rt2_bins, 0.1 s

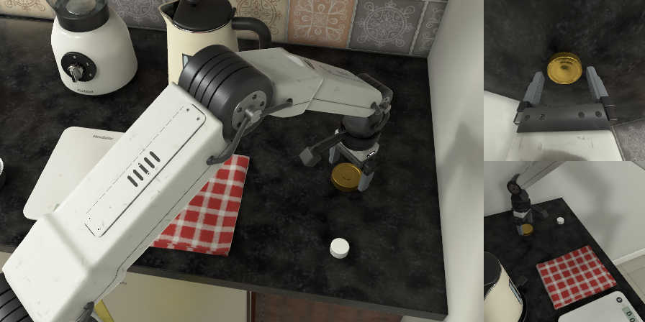R 671 64 928, 0 0 -100, 0 100 0, 68. Camera 181 -293 1681, 36 51 -78, 82 -58 -1

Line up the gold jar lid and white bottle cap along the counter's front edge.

0 128 128 126 128 128 128 0
